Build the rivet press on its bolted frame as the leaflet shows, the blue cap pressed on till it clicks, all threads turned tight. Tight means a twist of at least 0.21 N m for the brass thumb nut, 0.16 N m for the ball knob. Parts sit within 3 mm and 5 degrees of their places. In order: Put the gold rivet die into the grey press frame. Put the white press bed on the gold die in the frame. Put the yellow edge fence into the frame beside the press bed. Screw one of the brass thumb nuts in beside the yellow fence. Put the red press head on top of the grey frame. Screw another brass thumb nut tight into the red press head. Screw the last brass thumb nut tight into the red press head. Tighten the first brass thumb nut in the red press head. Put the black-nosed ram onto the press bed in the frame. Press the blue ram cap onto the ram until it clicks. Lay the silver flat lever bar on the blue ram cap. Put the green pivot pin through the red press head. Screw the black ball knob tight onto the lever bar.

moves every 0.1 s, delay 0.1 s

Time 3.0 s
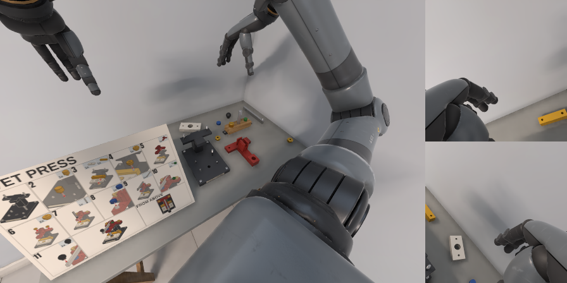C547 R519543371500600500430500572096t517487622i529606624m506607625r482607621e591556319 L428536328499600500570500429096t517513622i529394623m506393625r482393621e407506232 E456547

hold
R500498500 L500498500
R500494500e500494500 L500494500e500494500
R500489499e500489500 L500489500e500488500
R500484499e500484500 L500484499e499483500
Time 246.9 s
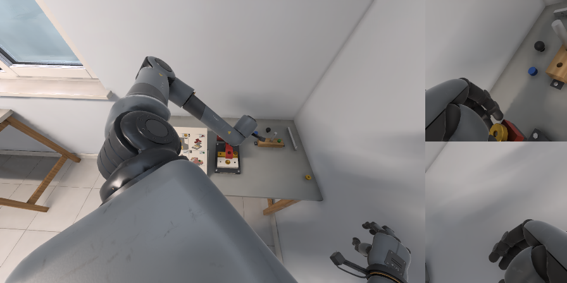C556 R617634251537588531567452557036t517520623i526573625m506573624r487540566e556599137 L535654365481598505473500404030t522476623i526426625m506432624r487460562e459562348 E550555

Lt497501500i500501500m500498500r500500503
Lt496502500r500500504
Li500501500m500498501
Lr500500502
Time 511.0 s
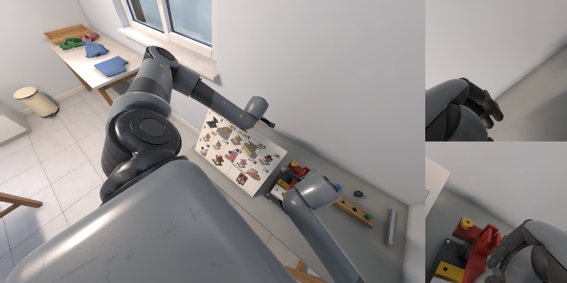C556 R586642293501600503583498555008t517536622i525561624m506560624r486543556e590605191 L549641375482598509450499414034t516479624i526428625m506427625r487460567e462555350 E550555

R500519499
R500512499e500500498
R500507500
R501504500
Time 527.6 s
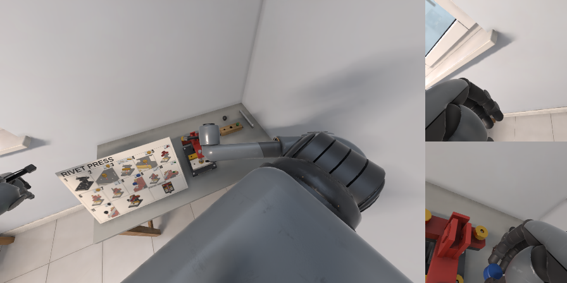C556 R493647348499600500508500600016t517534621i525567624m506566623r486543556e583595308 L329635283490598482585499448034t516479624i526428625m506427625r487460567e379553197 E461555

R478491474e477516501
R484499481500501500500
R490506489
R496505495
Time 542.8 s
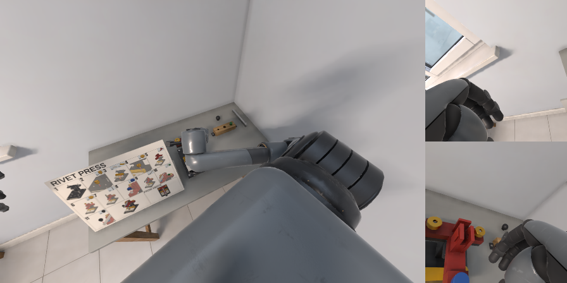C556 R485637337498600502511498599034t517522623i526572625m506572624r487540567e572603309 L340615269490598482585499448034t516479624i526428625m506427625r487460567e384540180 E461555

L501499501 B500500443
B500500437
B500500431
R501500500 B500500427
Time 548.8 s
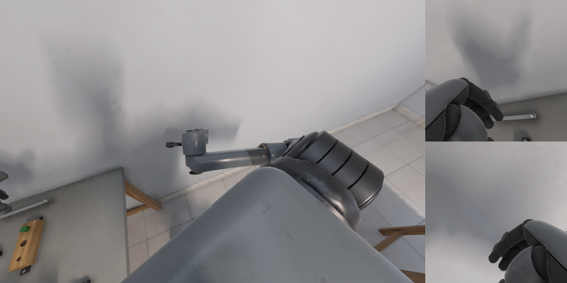C556 R484639337498600502512498599034t517522623i526572625m506572624r487540567e572603308 L340617269490598482585499448034t516479624i526428625m506427625r487460567e383540180 E461555

R500520500e500520500 L500520500e500520500
R500519499e500520500 L500520500e500520500
R500520499e500520500 L500520500e500520500
R500519500e500520500 L500519500e500520499
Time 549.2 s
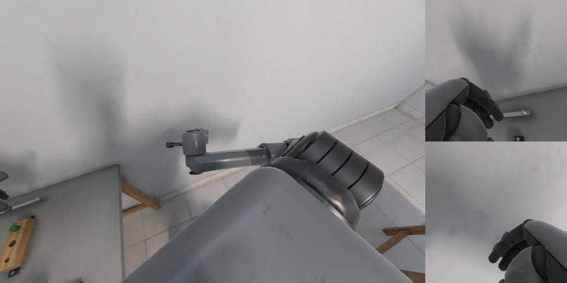C556 R484639336498600502512498599034t517522623i526572625m506572624r487540567e572603308 L340617269490598482585499448034t516479624i526428625m506427625r487460567e383540180 E461555

R500519500e500520500 L501519500e500520500
R500519500e500520500 L501519500e500519500
R500521500e501520500 L500520500e500520500
R501520500e500520500 L500519500e500520500
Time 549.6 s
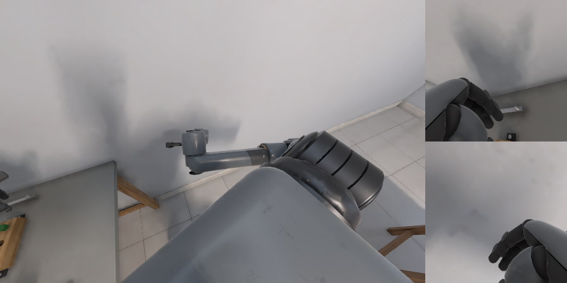C556 R484639336498600502512498599034t517522623i526572625m506572624r487540567e572603308 L340617269490598482585499448034t516479624i526428625m506427625r487460567e383540180 E461555

R501519500e500520500 L500520500e500520500
R500519500e500520500 L500520499e500520500
R500519500e500520501 L500519499e500520500
R500516500e499520502 L500516500e501519499
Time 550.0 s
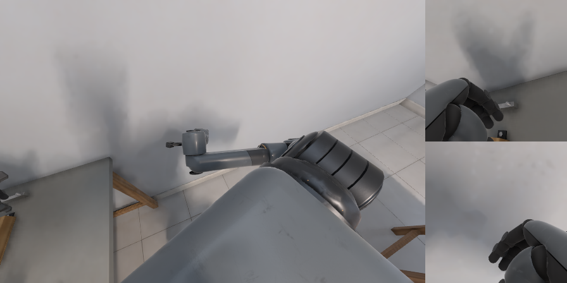C556 R484639336498600502512498599034t517522623i526572625m506572624r487540567e572603308 L340617269490598482585499448034t516479624i526428625m506427625r487460567e383540180 E461555

R500511500e499517502 L500511500e501515499
R500506500 L500505500
hold
hold
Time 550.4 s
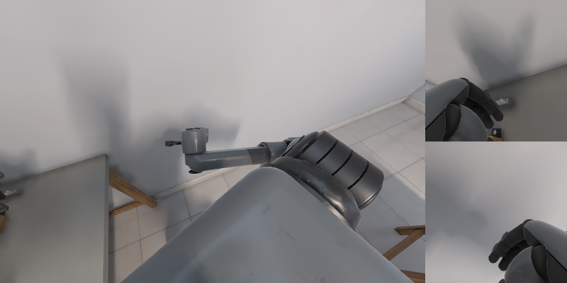C556 R484637336498600502512498599034t517522623i526572625m506572624r487540567e572603309 L340615269490598482585499448034t516479624i526428625m506427625r487460567e383540179 E461555

hold
hold
E502500
E514499
E535496
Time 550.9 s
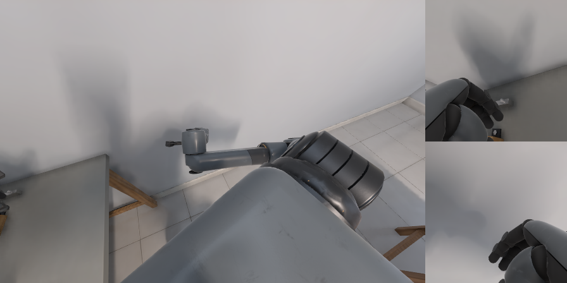C556 R485637336498600502512498599034t517522623i526572625m506572624r487540567e572603308 L340615270490598482585499447034t516479624i526428625m506427625r487460567e383540180 E462555

E562493
E590489
E616486
E638484
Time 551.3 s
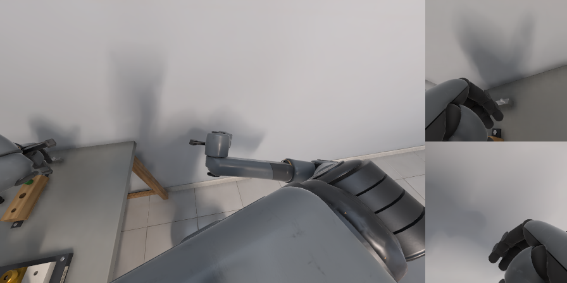C554 R515638336498600502539498592034t517522623i526572625m506572624r487540567e591604285 L358616312486598486567499426034t516479624i526428625m506427625r487460567e374541214 E478553

E655482
E666481
E671480
E671480
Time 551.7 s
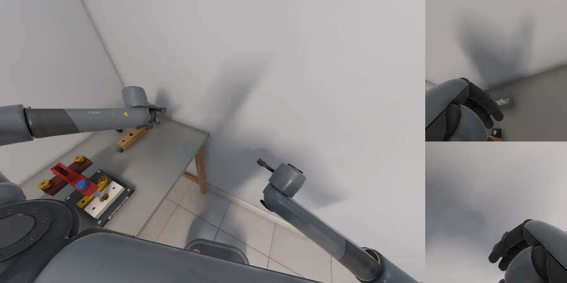C549 R578640303500600503588498548034t517522623i526572625m506572624r487540567e606606216 L440618382480598497507499400034t516479624i526428625m506427625r487460567e392542295 E516549

E663480
E650482
E631484
E608487
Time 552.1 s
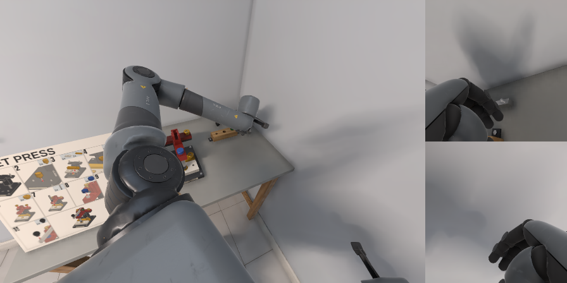C545 R608642235502600502598498480034t517522623i526572625m506572624r487540567e574608150 L553620384483598511441499419034t516479624i526428625m506427625r487460567e460544348 E556544

E580491
E550494
hold
hold
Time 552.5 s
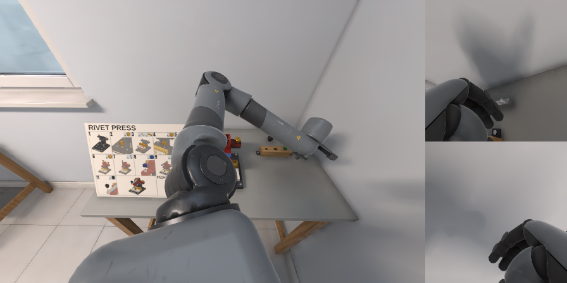C542 R604642198503600501586498449034t517522623i526572625m506572624r487540567e544609130 L602620357488598516418499443034t516479624i526428625m506427625r487460567e503545354 E576542

hold
hold
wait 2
L502500506500502500500
L505501513499504499500t500497500i500502500m500503500
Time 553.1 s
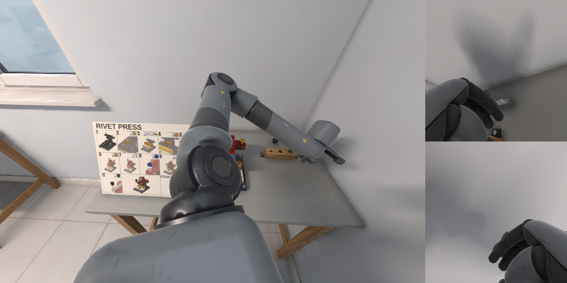C542 R604643196503600501585498447034t517522623i526572625m506572624r487540567e542609129 L605621355488598516416499445034t516479624i526428625m506427625r487460567e505545354 E577542

L508501520498507499500t501496499m500502499
L509502525497510498500t501485497i499507499m500507498r500500498
L510502529496513498500t500498500i500501500m500501500r500500499
L510502530495515498500t501491498i500505499m500505499r500500498
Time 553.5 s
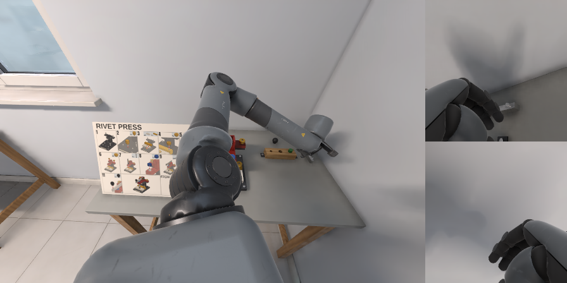C542 R604643196503600501585498447034t517522623i526572625m506572624r487540567e542609129 L608621363491598515411499454027t517474623i526430624m506430624r487460567e504545354 E577542

L511501529495515498500t500506501i500499500m500498501r500500501
L511501529496515498500t500505501m500499501
L511501530496515499500i500498501
L511501531495515499500
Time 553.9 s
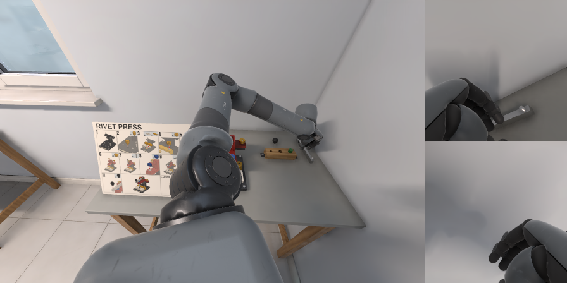C542 R604643196503600501585498447034t517522623i526572625m506572624r487540567e542609129 L613622376496600509403498475023t517472623i525432624m506432624r487460566e506546354 E577542

L511501529496514499500
L510501526497512499500
L508501521498509499500
L506501516498506500500
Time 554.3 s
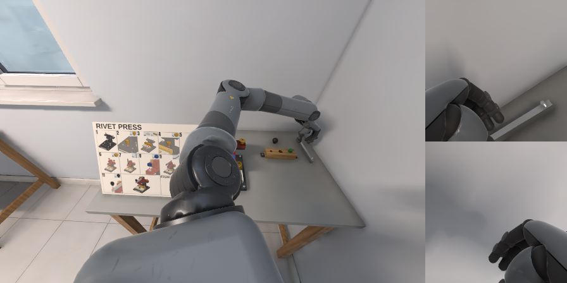C542 R604643196503600501585498447034t517522623i526572625m506572624r487540567e541609129 L618623388498600502400498495027t517475623i526431625m506431625r487460567e516551353 E577542

L503500509
hold
hold
hold
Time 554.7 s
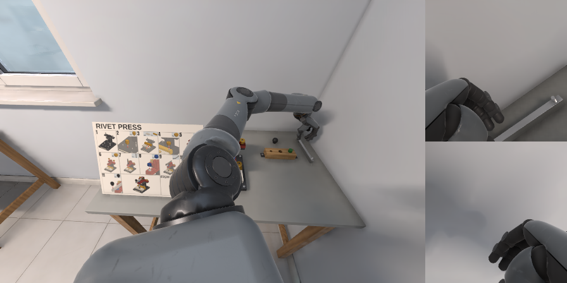C542 R604643196503600501585498447034t517522623i526572625m506572624r487540567e541609129 L619623392498600500400498501027t517475623i526431625m506431625r487460567e521554351 E577542

hold
hold
L499501500
L499500501
L499500501
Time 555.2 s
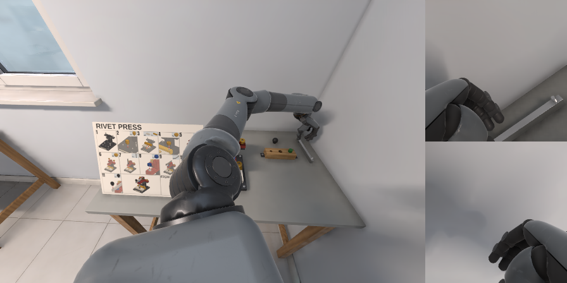C542 R604643196503600501585498447034t517522623i526572625m506572624r487540567e541609129 L619623392498600501400498501027t517475623i526431625m506431625r487460567e521554351 E577542

hold
hold
L504503497
L508507494500501500500
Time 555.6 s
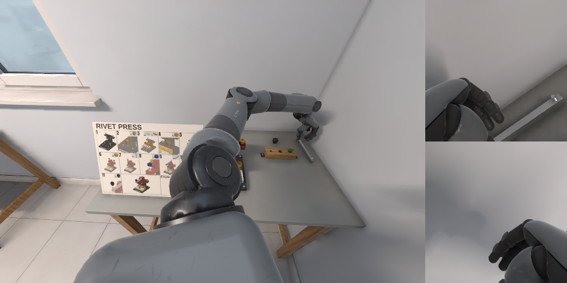C542 R604643196503600501585498447034t517522623i526572625m506572624r487540567e542609129 L619623393498600501400498501027t517475623i526431625m506431625r487460567e521554351 E577542

L511511492
L511515492500502499500
L509519493
L507521495
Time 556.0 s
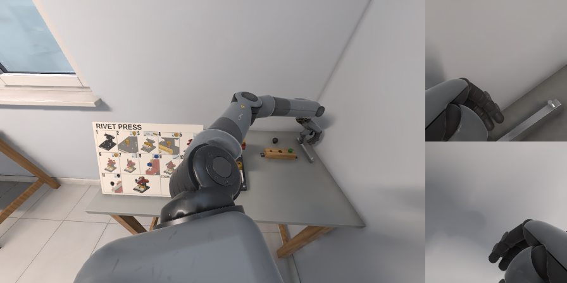C542 R604643196503600501585498447034t517522623i526572625m506572624r487540567e541609129 L624629389499600501400499503027t517475623i526431625m506431625r487460567e525557350 E577542

L504519497500501500500
L502516498
L500511499500501500500e505503497
L500507500t500497500i500504500m500503500
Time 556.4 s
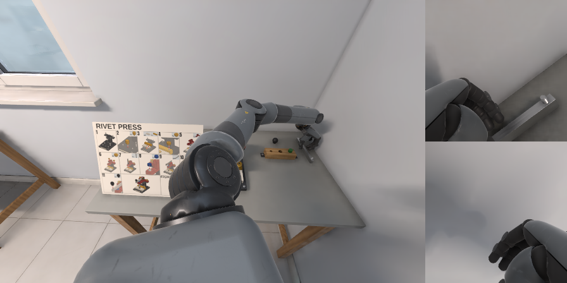C542 R604643196503600501585498447034t517522623i526572625m506572624r487540567e541609129 L625636388498600500400498504027t517475623i526431625m506431625r487460567e529562347 E577542

L500505500t500495499i500503499m500503499
L500505500t501485496i499507498m500507497r500500498
Lt500498500i500502500m500502500r500501500
Lt501491498i500505499m500505499r500500498
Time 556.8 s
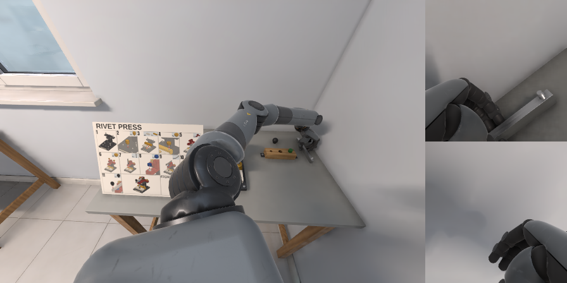C542 R604643196503600501585498447034t517522623i526572625m506572624r487540567e542609129 L625639388499600500400499505014t517467622i525436624m506436623r487460566e530563347 E577542

Lt501486495i499508498m500507498r500500497
Lt502480493i499511497m500511496
Lt504472486i499516494m500514493r500500497
Lt504473487r500500497
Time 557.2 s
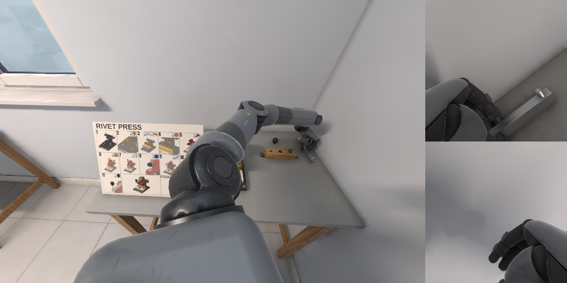C542 R604643196503600501585498447034t517522623i526572625m506572624r487540567e542609129 L625639388499600500400499505007t517463621i525440623m506439623r487460563e530563347 E577542

Lt504471486i499517493m500514493
Lm500515493r500500497
hold
Lr500499497
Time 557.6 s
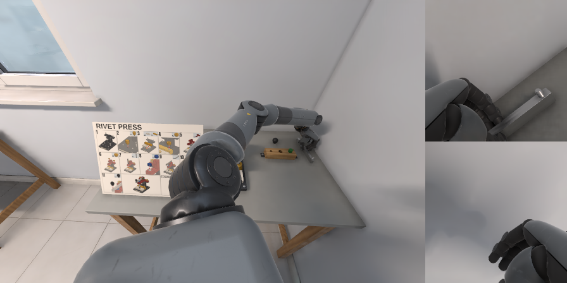C542 R604643196503600501585498447034t517522623i526572625m506572624r487540567e542609129 L625639388499600500400499505006t517462621i525440623m506440623r487460560e530563347 E577542

L501498500
L501493500
L501486500r500499499
L500478500
